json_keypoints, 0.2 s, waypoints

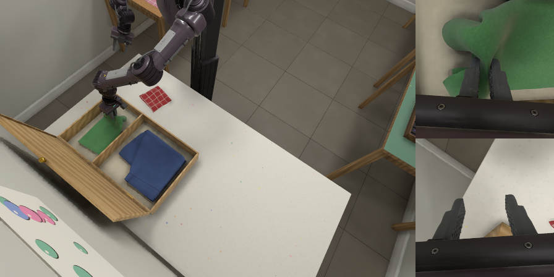R 357 -175 176, 41 0 -91, -80 49 -35, 50. L 538 151 63, 17 9 -98, 87 46 19, 11. Base. Camera 477 921 1208, -27 -33 -90, -88 48 9
{"right": {"points": [307.9, -175.9, 285.8, 384.6, -192.3, 188.5, 328.7, -158.4, 163.8]}, "left": {"points": [517.0, 140.4, 180.3, 551.2, 158.6, 65.7, 524.0, 144.3, 59.6]}, "base": [0.0, 0.0, 0.000]}

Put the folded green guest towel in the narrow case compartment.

{"right": {"points": [308.1, -175.7, 285.8, 384.8, -192.2, 188.5, 328.8, -158.4, 163.8]}, "left": {"points": [520.5, 143.2, 167.2, 544.2, 155.6, 49.5, 520.9, 143.3, 46.5]}, "base": [-0.1, -0.2, 0.000]}
